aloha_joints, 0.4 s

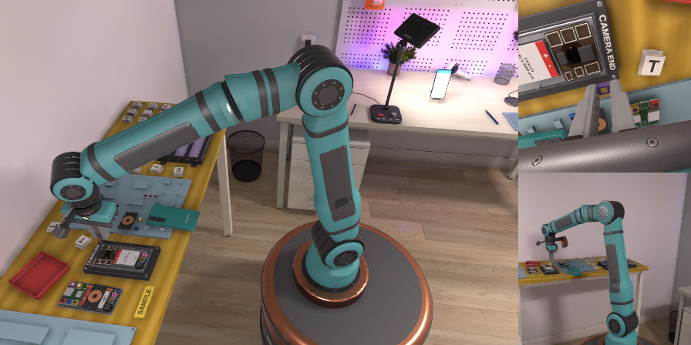R joints -33 8 103 -7 67 113, 636 337 54, 9 -8 -99, 97 21 7, 14. Camera 63 769 809, 24 -70 -67, -95 -32 0
[-0.570, 0.140, 1.796, -0.129, 1.170, 1.980, 0.13]

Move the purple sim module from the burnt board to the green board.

[-0.421, 0.178, 1.741, -0.054, 1.193, 1.811, 0.10]
